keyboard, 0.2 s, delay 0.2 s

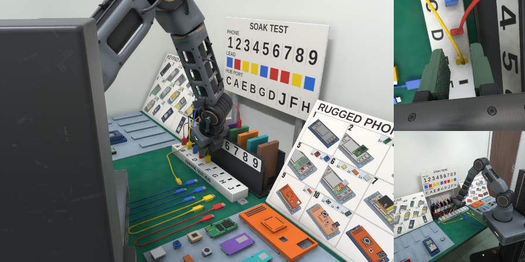R 29 422 858, -11 85 52, 83 -21 51, 27. Base. Camera 1307, 0 39 92, 100 0 0

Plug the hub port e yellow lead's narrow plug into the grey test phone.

> a6 r7 s7 k6 e1 l1 z5
